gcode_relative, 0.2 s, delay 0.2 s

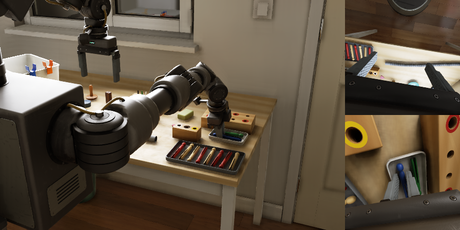R 785 -261 21, 29 -4 -96, 96 4 29, 18. L 456 26 312, 0 0 -100, 0 100 0, 110. Camera -483 -691 699, 82 41 -41, 44 -90 -1

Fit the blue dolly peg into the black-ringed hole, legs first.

T1 G91 G1 X0.3 Y-0.5 Z-0.3 A0.0 B0.0 C0.0 S0.0
